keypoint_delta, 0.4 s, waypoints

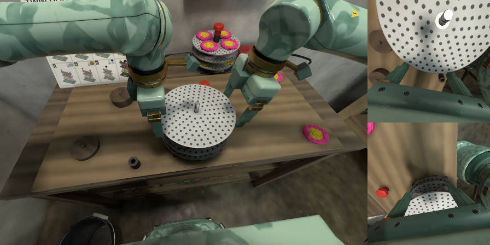R 133 299 249, -16 99 -2, 14 0 -99, 93. L -66 300 221, -2 100 -1, 14 -1 -99, 94. Base. Head -7 56. Camera 429, 0 83 56, 100 0 0

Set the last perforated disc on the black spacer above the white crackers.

R498512500496500494494499503 L502511499505502506506500498 B500500500
